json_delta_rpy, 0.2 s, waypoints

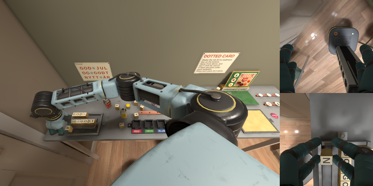R 533 65 67, 17 17 -97, 71 -70 0, 17, tips 19 -16 131, 19 17 131, -19 18 131, -19 -17 131. L 282 260 297, 0 0 -100, 0 -100 0, 112, tips 19 66 131, 19 -66 131, -19 -66 131, -19 66 131. Base. Head -46 50. Camera 107 -53 597, 45 -46 -77, -71 -70 0

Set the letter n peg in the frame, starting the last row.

{"right": {"position": {"x": 1.0, "y": 1.0, "z": -13.7}, "thumb": {"thumb_x": 0.0, "thumb_y": -0.2, "thumb_z": 0.1}, "index": {"index_x": 0.0, "index_y": 0.3, "index_z": 0.1}, "middle": {"middle_x": 0.0, "middle_y": -12.0, "middle_z": -4.0}, "ring": {"ring_x": 0.0, "ring_y": 12.0, "ring_z": -4.0}}, "left": {"position": {"x": -0.1, "y": -0.2, "z": 0.1}}, "base": {"forward": 0.1, "left": 0.1, "turn_left": 0.0}}
